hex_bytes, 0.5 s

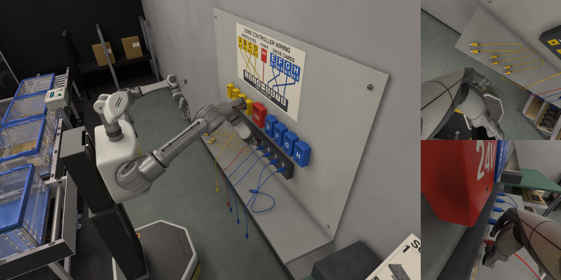R 161 923 1169, 42 88 21, 30 8 -95, 12, tips 16 30 122, 18 69 124, 7 48 74, -11 43 68. L -249 866 1448, 11 38 -92, -24 -89 -40, 104, tips 9 10 133, 25 -112 135, 6 -113 135, -11 -113 131. Base. Camera 1856, -6 60 80, 100 10 0

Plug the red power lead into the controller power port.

78380480885B8EA76EE4380480C8008008008008007F183380080381D800800800800800800000800800800800800800800800800800800800800800800
